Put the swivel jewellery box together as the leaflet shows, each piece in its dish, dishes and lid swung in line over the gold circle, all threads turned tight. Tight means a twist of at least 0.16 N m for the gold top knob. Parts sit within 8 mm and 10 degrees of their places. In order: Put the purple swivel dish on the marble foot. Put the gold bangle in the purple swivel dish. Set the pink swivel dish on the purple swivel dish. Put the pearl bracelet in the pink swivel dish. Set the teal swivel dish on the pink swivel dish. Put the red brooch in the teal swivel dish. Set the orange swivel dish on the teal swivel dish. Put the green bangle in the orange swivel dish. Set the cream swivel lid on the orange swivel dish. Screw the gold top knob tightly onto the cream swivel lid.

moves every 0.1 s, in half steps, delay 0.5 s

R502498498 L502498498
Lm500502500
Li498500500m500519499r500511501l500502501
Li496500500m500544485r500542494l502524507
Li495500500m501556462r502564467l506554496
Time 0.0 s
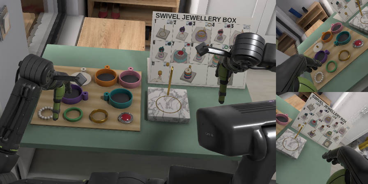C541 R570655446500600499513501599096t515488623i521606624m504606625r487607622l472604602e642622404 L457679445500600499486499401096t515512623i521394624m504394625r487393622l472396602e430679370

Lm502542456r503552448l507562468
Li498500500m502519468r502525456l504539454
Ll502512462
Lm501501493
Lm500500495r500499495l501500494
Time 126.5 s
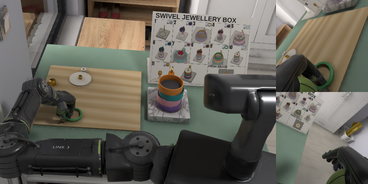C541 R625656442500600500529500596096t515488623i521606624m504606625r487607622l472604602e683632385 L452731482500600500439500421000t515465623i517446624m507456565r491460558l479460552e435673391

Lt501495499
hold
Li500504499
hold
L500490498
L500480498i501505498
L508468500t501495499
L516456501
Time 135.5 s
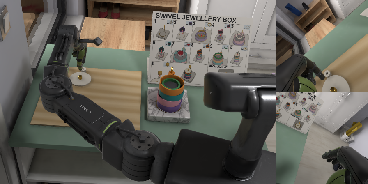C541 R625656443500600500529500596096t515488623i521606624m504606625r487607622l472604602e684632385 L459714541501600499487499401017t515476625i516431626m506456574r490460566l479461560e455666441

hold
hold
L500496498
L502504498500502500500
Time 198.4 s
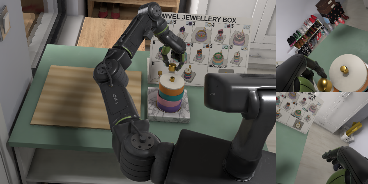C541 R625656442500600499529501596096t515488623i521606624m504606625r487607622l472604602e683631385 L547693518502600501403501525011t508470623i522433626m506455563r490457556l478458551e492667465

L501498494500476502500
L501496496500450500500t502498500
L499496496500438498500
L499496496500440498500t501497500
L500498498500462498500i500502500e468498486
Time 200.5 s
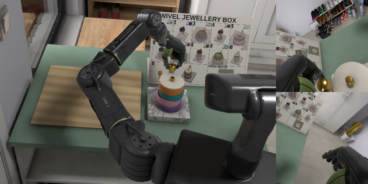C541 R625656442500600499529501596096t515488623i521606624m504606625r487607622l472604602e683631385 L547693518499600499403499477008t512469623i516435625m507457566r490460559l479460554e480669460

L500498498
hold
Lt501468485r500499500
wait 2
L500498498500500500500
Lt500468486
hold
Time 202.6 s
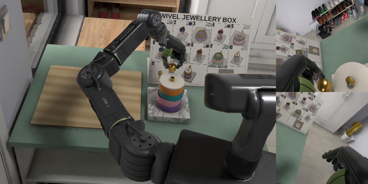C541 R625656443500600499529501596096t515488623i521606624m504606625r487607622l472604602e683631385 L547693518500600499403499476013t510472623i517433625m507455563r490457556l478459551e480669460

Lt503489497i501510497m500500497r500500497l501499498
Lt503485495i502514495m500500497l501499498
Lt503483495i502516495r500499497l500499498
Lt504479492i503519493m500500497l500500498
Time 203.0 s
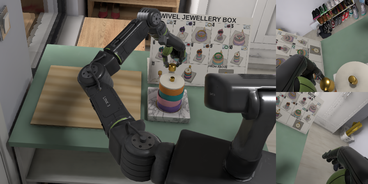C541 R625656443500600499529501596096t515488623i521606624m504606625r487607622l472604602e683631385 L547692519500600500403500476010t513471624i516433625m507457571r490459563l479461557e480668460

Lt504475491i503523492m500499498r500499498l500499498
Lt505472489i504526490m500499498r500499498
Lt505470487i505529487m500499499l500499499
Lt503481494i503518494
Lt501497499i501503499m500500501r500500501l500501501
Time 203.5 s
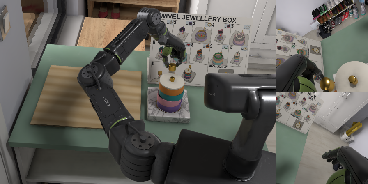C541 R625656443500600499529501596096t515488623i521606624m504606625r487607622l472604602e683631385 L547692519500600500403500476009t513469623i516434624m507457566r490459558l479459553e480668460

L501496494500502500500t501503500i500498500m500501501
L501498494t501502500i500499500
L503498494
L502498492
R500498498 L502498492
Lt502498500
hold
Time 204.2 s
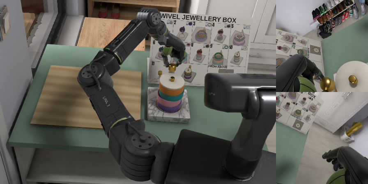C541 R625656443500600499529501596096t515488623i521606624m504606625r487607622l472604602e683631385 L547692519500600500403500477010t512469623i515433625m507456564r490458557l478459552e480668460

Lt504498500i500501500m500500508r500502507l501501506
Lt504485496i502515496
Lt506472490i505527490m500500504r500500503l501500503
Lt505466485i506533485m500500497r500500497l500499498
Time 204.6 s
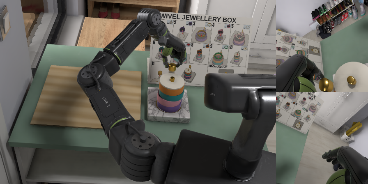C541 R625656443500600499529501596096t515488623i521606624m504606625r487607622l472604602e683631385 L547692518500600500403500477012t512472623i515432625m507456564r490458557l478460552e480668460

L501496496t505467486i505532486m500500497r500500497
Lt505467486i504533485m500500497r500500497l500500498
Lm500500497r500500497l500499498
Ll500499498
Lt506467485m500500497r499499498l500499498
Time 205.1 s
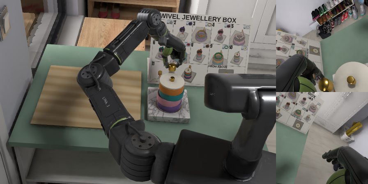C541 R625656443500600499529501596096t515488623i521606624m504606625r487607622l472604602e683631385 L547692518500600500403500477010t513470623i516434625m507457571r490460563l479461557e480668460

hold
Lm500499498r500499499l500499498
hold
L503496496500506498500m500499499r500499499
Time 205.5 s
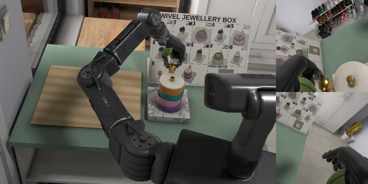C541 R625656443500600499529501596096t515488623i521606624m504606625r487607622l472604602e683631385 L547693518499600500403499477008t512469623i515434625m507457567r490459559l479460554e480668460

L503496496500512498500
L503494496500516500500
L503494496500518500500
L503496494500518498500
L503496494500518498500
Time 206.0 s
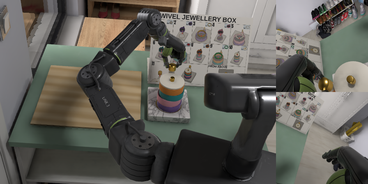C541 R625656443500600499529501596096t515488623i521606624m504606625r487607622l472604602e683631385 L547693518499600500403499477009t512468623i515434625m507456563r490458557l478458551e480668460

L503494494500518500500t503468486r500499499
L503494493500518500500
L503494493500514500500
L503494493500510500500t500468486i507534484
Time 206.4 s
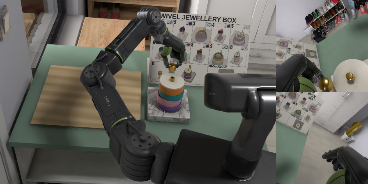C541 R625656443500600499529501596096t515488623i521606624m504606625r487607622l472604602e683631385 L547693519499600500401499489009t515468623i515434625m507455563r490458556l478458551e482668461

L501496494500498500500
hold
Lt498469486
hold
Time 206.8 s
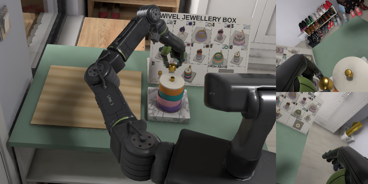C541 R625656443500600499529501596096t515488623i521606624m504606625r487607622l472604602e683631385 L547693519499600500400499501008t517468623i515433625m507455563r490457556l478458551e485668463

hold
L501496494500506498500
L501496494500510498500
L501496494500512500500t497469486i506535484
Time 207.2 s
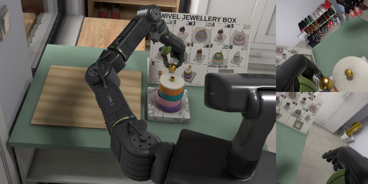C541 R625656443500600499529501596096t515488623i521606624m504606625r487607622l472604602e683631385 L547693519499600500400499500008t516468623i515433625m507455563r490457556l478458551e485668463

L501496494500514500500
hold
L501496496500500500500
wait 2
Lt496469486i505535483
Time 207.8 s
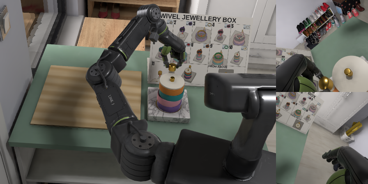C541 R625656443500600499529501596096t515488623i521606624m504606625r487607622l472604602e683631385 L547693519499600500400499505008t516468623i515433625m507455563r490457556l478458551e487668463

hold
Lt498471487i505534484
Lt498485495i503517495
Lt501500500i501500500
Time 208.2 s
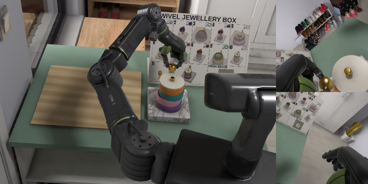C541 R625656443500600499529501596096t515488623i521606624m504606625r487607622l472604602e683631385 L547693519499600500400499506008t516468623i516433625m507455563r490457556l478458551e487668463

Lt501502500i501498500
Lt500504500i500496500
Lt500508500i500495500m500501503r500502502l500501502
Lt499509500i499494500m500501507r500501504l500501503
Lt499506501i499498500m499501509r500502507l501502506
Lt499504501r500501506l500501503
Lt500507501i500496500m500500504r500500504l501502504
L500494498t500502500i500499500m500500502r500500502l501501503
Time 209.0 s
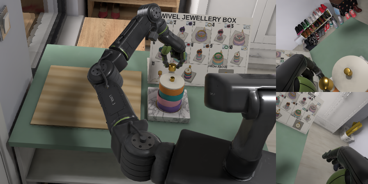C541 R625656443500600499529501596096t515488623i521606624m504606625r487607622l472604602e683631385 L547692519499600500400499507013t516471623i516430625m507455563r490457556l478458551e487668463

L499480496t500512500i500488500m500500502r500500502l501501503
L499462494t500513500i500487500
L498444487r500500502l500500501
L495432475i500495500r500501501
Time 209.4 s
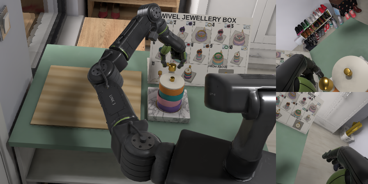C541 R625656443500600499529501596096t515488623i521606624m504606625r487607622l472604602e683631385 L547692519499600500400499507023t515479624i515426625m506457571r490459562l478460556e488668463

L490432457
L485442442
L481456431
L480470423e444500473
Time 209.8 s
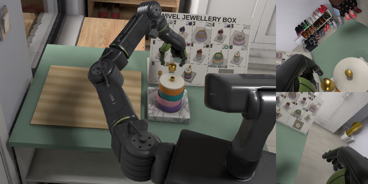C541 R625656443500600499529501596096t515488623i521606624m504606625r487607622l472604602e683631385 L547688519499600500400499507038t515489625i515416625m506457574r490459565l479461559e488666464

L480482421e444504471
L480488425e450504472
L483494438
L490496455
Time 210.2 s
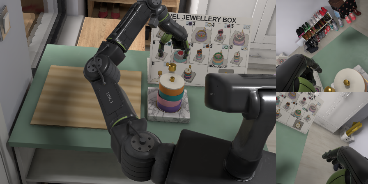C541 R625656442500600499529501596096t515488623i521606624m504606625r487607622l472604602e683631385 L544674508499600501400499507047t515496625i515411625m506457574r490460566l479461559e481662460

L495498473
hold
hold
hold
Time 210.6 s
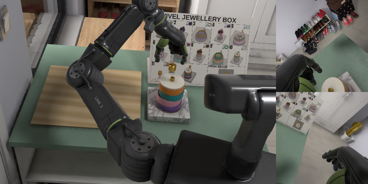C541 R625656442500600499529501596096t515488623i521606624m504606625r487607622l472604602e683632385 L540670494499600501400499507047t515496625i515411625m506457574r490460566l479461559e472662455

hold
hold
hold
hold
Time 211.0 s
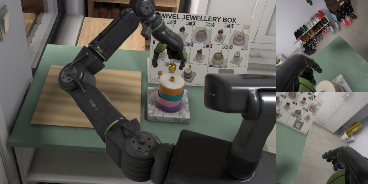C541 R625656443500600499529501596096t515488623i521606624m504606625r487607622l472604602e683632385 L539670487499600500400499507047t515496625i515411625m506457574r490460566l479461559e468663453

hold
hold
hold
hold
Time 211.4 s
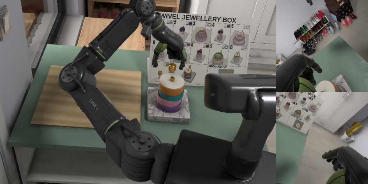C541 R625656443500600499529501596096t515488623i521606624m504606625r487607622l472604602e683631385 L539670487499600500400499507047t515496625i515411625m506457574r490460566l479461559e468663453

hold
hold
hold
hold
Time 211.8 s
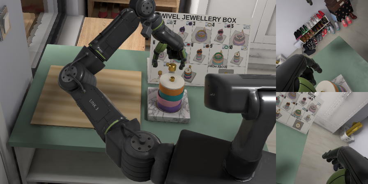C541 R625656443500600499529501596096t515488623i521606624m504606625r487607622l472604602e683631385 L539670488499600500400499507047t515496625i515411625m506457574r490460566l479461559e468663453

done
